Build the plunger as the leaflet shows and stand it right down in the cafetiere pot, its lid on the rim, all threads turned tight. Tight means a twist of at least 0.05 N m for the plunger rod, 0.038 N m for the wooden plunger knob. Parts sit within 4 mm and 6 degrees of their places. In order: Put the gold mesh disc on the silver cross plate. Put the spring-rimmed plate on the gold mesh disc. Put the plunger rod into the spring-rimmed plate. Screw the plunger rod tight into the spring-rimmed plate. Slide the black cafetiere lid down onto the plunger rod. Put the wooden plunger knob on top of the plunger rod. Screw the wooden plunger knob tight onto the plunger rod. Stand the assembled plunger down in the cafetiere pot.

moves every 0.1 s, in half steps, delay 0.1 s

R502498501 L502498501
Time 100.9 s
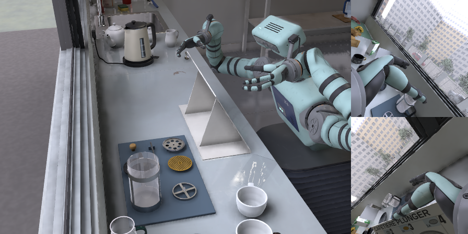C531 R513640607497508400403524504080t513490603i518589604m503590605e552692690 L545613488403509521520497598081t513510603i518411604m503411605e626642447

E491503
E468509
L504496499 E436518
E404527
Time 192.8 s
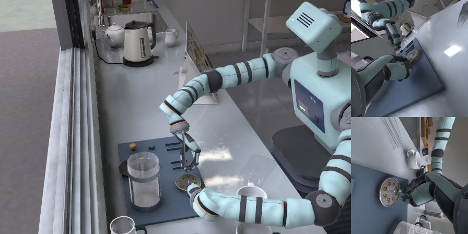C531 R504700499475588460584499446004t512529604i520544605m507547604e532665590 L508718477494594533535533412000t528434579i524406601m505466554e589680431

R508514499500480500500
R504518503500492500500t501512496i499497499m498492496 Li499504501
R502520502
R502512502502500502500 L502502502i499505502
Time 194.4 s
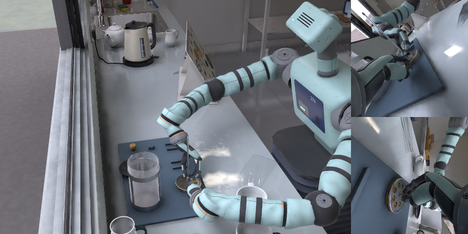C531 R505709499480583448591497460004t513529604i519545605m505547604e535674587 L508718477494594533535533412000t528434579i524407602m505466554e589681432

hold
hold
R502500502 Li499507502
R502502502
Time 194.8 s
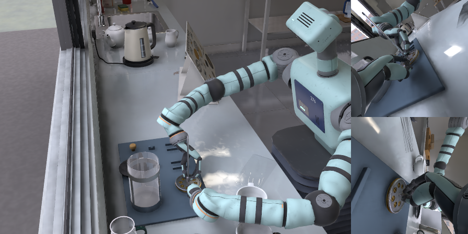C531 R505709499480583448591497460004t513529604i519545605m505547604e535674587 L508718477494594533535533412000t528434579i524407602m505466554e589681432

R502504502t500511496
R502504502 Li499507502
hold
R502498502t500512496m500491495
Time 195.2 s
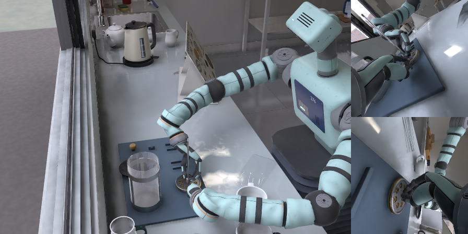C531 R505711499480583448591497460005t513529604i519545605m505547604e535674587 L508718478494594533535533412000t528434579i524407602m505466554e589681432

Rt499511497m500492496
Li499508503
R502498502500508500500
R504498499502548500500i500497499e493500550
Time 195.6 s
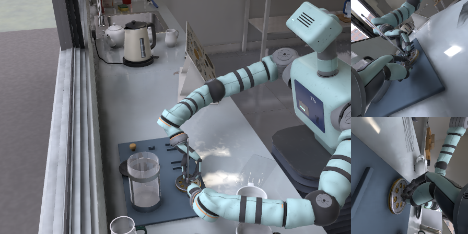C531 R505711499479583448591497459005t512528604i519545605m506547604e535674587 L508718478494594533535533412000t528434579i524407602m505466554e589681432

R506498497502590500500
R506498497500596502500t501512496
R507500495498586500500t501513495i499496498m499490495e491468523
R509500493498582500500t502515495i499495498e505520495 Li500508502
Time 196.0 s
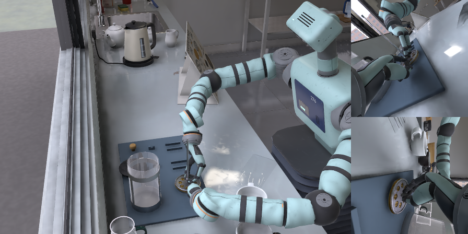C531 R505711498453583471551499414004t511529604i520545605m506548604e533670599 L508718478494594533535533412000t528434579i523408602m505466554e589681432

R505500491498592500500t502514495e517560464
R499496490498606502500i499498499e523556430
R497496490497612504500m498489494
R493498489499616504500t502510497m499492496
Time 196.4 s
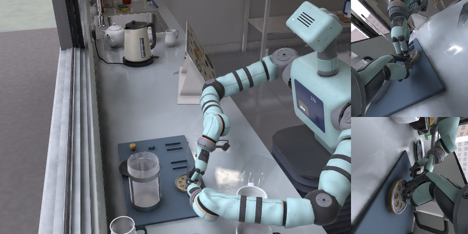C531 R506711497446583509480498402004t511529604i520544604m506548605e535677592 L508718478494594533535533412000t528434579i524408602m505466554e589681432

R491496491500616502500t500503499i500499500m500498499
R493496495500604502500t499499500m501501500
R500498500502558502500t499499500i501500500m500502500 Li500508503
R503498504502506502500t500499500i500502500m500502500
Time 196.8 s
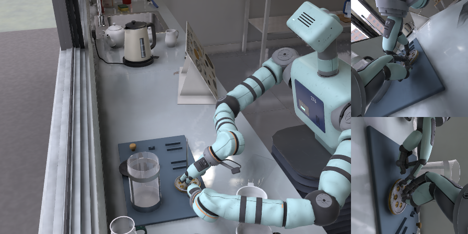C531 R505711496468584545417497445007t511527604i520544605m506549605e546682565 L508718477494594533535533413000t528434579i524408602m505466554e589681432

R505496509498450498500t500498500i500503500m500502500e464498562
R507496511497408494500t500496500i501508500m500504500e443492613
R506496515497392490500t501497500i501508500e449486624
R504496515498388488500t502499500i500508500e465480610
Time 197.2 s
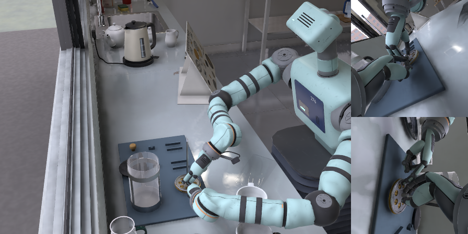C531 R505711497454585526449499414013t511525604i520548604m506552605e540681576 L508718478494594533535533413000t528434579i525408602m505466554e589681432

R503498510500388488500i500507501e477476584
R499496510502390488500t501504500i499500501m499498501e485478549
R495494509501390492500t500505501m499496501e496492514
R493494509499388496500t500505500i500496500
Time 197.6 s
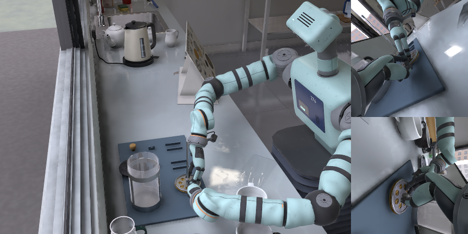C531 R505711498456589488531502405015t513526604i520554605m506553605e534676595 L508718478494594533535533413000t528434579i524408602m505466554e589681432

R495496507498386498500t500505500i500495500m500495500 Li499507502
R496496503496394497500t500506500i500495500m500499500
R500494500496434497500t500504500i500495500m500500499
R504494499498488500500t500500499i500494500
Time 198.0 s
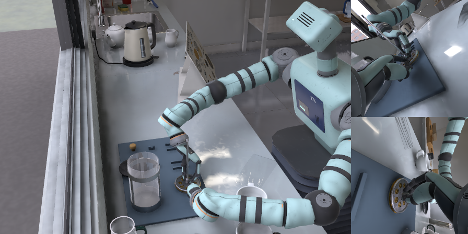C531 R504711499480589459589500455007t513530605i520549606m505550606e536674583 L508718478494594533535533413000t528434579i524408602m505466554e589681432

R506496499502546500500t500507498i500498499m500496499
R506498499502588500500t501514495i499496498m500493498 Li499506502
R506498499500604500500t501519493i498495497m500491497
R507496495498606500500t502519493i498494497
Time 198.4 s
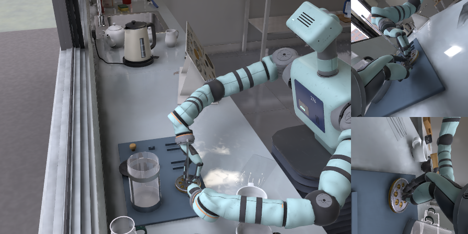C531 R505711498464590473563502422004t512531605i520547605m505549606e535676590 L508718478494594533535533413000t528434579i524408602m505466554e589681432

R507496493498606500500t502517494i498493497m499491496
R505496493498608502500e502500468
R501496492498610502500
R497496492498612502500
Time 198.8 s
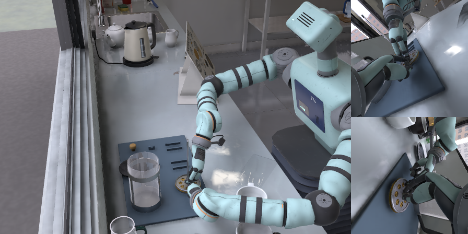C531 R505711498456589507486501401003t512532605i520547605m505549606e534673592 L508718478494594533535533413000t528434579i524408602m505466554e589681432

R493496493500616502500
R493494495502612502500 Li499505502
R496494499502574502500
R502496502502530502500
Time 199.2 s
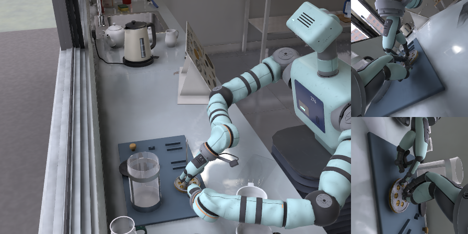C531 R505711497475590537418501442003t512532605i520547605m505549606e540675571 L508718477494594533535533413000t528434579i524407602m505466554e589681432

Rt503515495i499494498
R501494504t503511496i499495498m500493496
hold
hold
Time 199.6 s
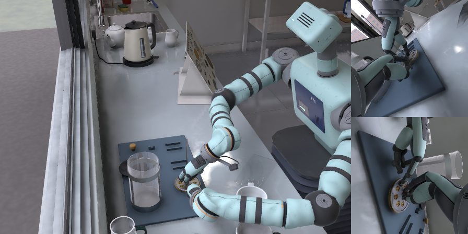C531 R505711497477589539414500448004t513532605i520547605m505549606e542675567 L508718478494594533535533412000t528434579i524407602m505466554e589681432

Rt501512496 Li500507502
Rt501507498i499497499m500496498
R499496504500498502500t500501500i500499500m500499500
R497498504500496502500t500499500i500501500m500501500 Li499507502
R499498504500496500500t500499500i500502500m500502500
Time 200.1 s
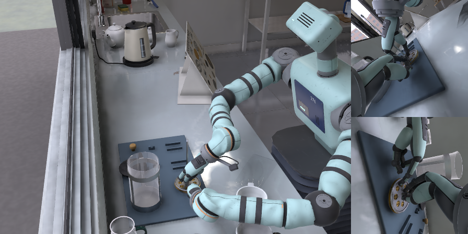C531 R505711497476589539415500448005t513531605i520548605m505549606e542675567 L508718477494594533535533412000t528434579i524407602m505466554e589681432

R501496504500480500500t500499500i500502500m500502500 Li499508502
R503496504500440500500t500498500i500503500m500503500e472496561
R505498507500406500500t500493499i500506500m500505500
R507498511500392498500i500504500m500503500 Li500508503
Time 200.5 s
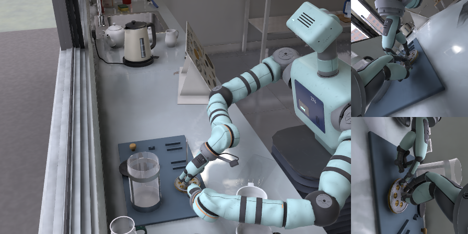C531 R504711497468589533429500430010t513528605i520550605m505552606e539674574 L508718477494594533535533412000t528434579i524407601m505466554e589681432

R507498511500388498500t500496499
R505498509498388498500t500499500i500501500m501500500 Li499508503
R501498510498392498500t500505500i500497500m501495499
R495496509498396500500i500496500
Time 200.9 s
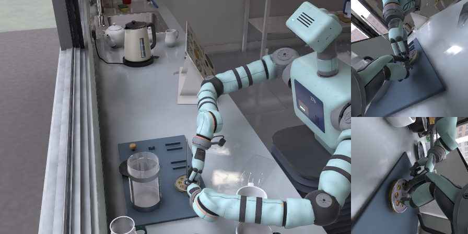C531 R505711498455589499505502400018t513523604i520554605m505555606e534673593 L508718478494594533535533413000t528434579i524408602m505466554e589681432

R493496507498396498500t500505500i500496500m500495500
R495496505498394498500t499504500i500495500m500501500
R497496504496396497500t499504500i500495500m500501500 Li500507502
R502496502496434497500t500504500i500501500
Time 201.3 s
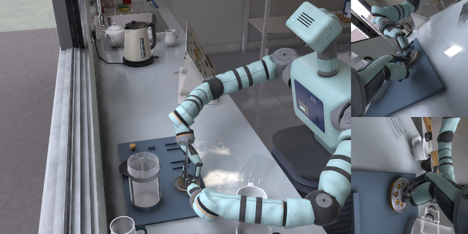C531 R504711499469589467575502434009t513529604i520550605m506551606e534674589 L508718478494594533535533413000t528434579i524408602m505466554e589681432

R506496501498484500500t500502499i500498499m500498499
R504496501502540500500t501508497i499496498m499495498
R506498499502586500500t501514495i499493498m499493498
R508498497500602500500t501515494i498492497m499493497
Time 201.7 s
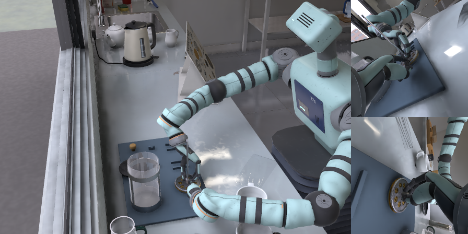C531 R504711498475589463584501446007t513530604i520548605m505551605e535673585 L508718477494594533535533413000t528434579i525408602m505466554e589681432

R507496495498604500500m500493497 Li499507502
R505498493498602500500
R505496493498600500500m500492497
R501496492498604502500i499494498
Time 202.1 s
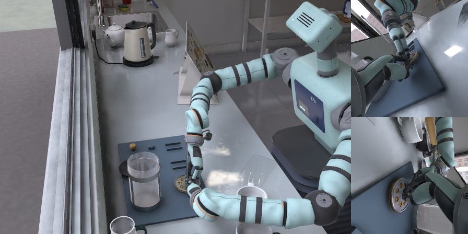C531 R505711498456589492521501402003t513532603i520546604m505550605e533670595 L508718478494594533535533413000t528434579i524408602m505466554e589681432

R499496494498610502500
R497496494500614502500t501507498i499497499m500496498
R495496495502616502500t499500500i499500500m500500499 Li499507503
R496496499502588502500t500499500i500501500m500501500
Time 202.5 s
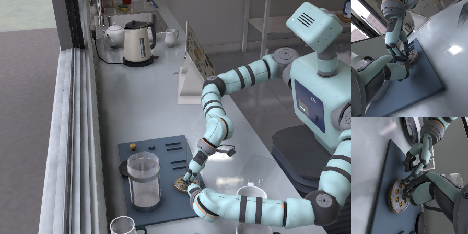C531 R505711497464590526442500419003t513532604i520546605m505550605e536669579 L508718478494594533535533413000t528434579i524408602m505466554e589681432

R500496502502538502500t500499500i500502500m500502500
R501496506502482502500t500499500i500502500m500502500
R505496509502430500500t500498500i500503500m500503500 Li499508503
R507498511500400500500t500497500i500503500
